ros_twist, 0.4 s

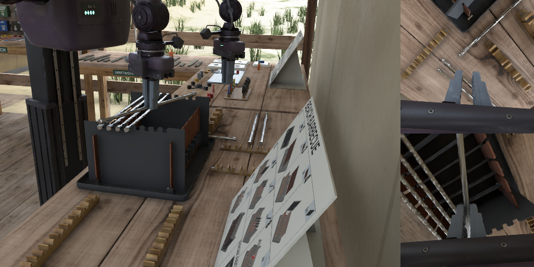R 371 -60 196, -3 0 -100, 100 -4 -3, 7. L 383 279 202, 0 0 -100, -90 43 0, 14. Base. Camera 1006 -745 457, -54 77 -34, 81 58 2

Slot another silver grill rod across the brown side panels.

right_twist: {linear: {x: -0.065, y: 0.115, z: -0.013}, angular: {x: 0.01, y: -0.06, z: 0.93}}
right_gripper: {position: 0.000}
left_twist: {linear: {x: -0.001, y: 0.001, z: 0.000}, angular: {x: 0.00, y: 0.00, z: 0.00}}
left_gripper: {position: 0.014}
cmd_vel: {linear: {x: 0.000, y: 0.000}, angular: {z: 0.000}}
